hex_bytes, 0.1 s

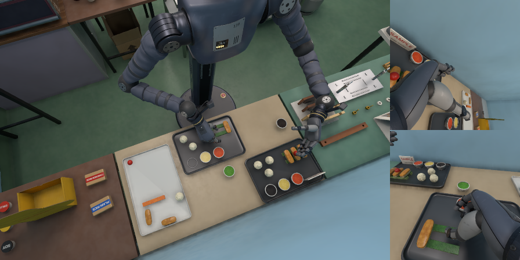R 103 966 289, 56 81 13, 22 0 -97, 28, tips 15 17 124, 15 77 125, 6 44 74, -10 40 66, -22 39 59. L 422 819 214, -92 -9 -39, -33 -36 87, 96, tips 15 12 123, 21 -106 124, 4 -106 125, -13 -107 122, -28 -104 102. Base. Camera 1041, -1 95 31, 100 1 0

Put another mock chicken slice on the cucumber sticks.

7498B077878F7FD8B2B86800800800800800800800800800800800800800800800800800800800800800000800800800800800800800800800800800800800800800800800800
